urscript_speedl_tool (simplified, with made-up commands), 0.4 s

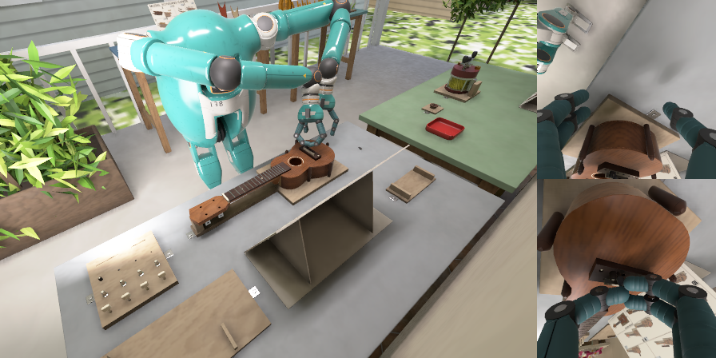R 132 554 759, -1 86 -51, 93 -18 -32, 0, tips 0 -6 128, 12 5 130, -12 4 130. L 191 587 917, -8 96 -27, 95 0 -30, 89, tips 0 54 145, 12 -53 147, -12 -53 147. Base. Camera 646, -2 68 73, 100 3 0

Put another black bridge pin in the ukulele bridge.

right: speedl(in_tool([0.004, -0.001, -0.004, 0.00, 0.00, 0.00]), a=5)
right: rq_move(255)
right: set_thumb([0.000, 0.000, 0.000])
right: set_index([0.000, 0.000, 0.000])
right: set_middle([0.000, 0.000, 0.000])
left: speedl(in_tool([0.000, 0.000, 0.000, 0.00, 0.00, 0.00]), a=5)
left: rq_move(74)
left: set_thumb([0.000, 0.000, 0.000])
left: set_index([0.000, 0.000, 0.000])
left: set_middle([0.000, 0.000, 0.000])
set_base([0.000, 0.000, 0.000])
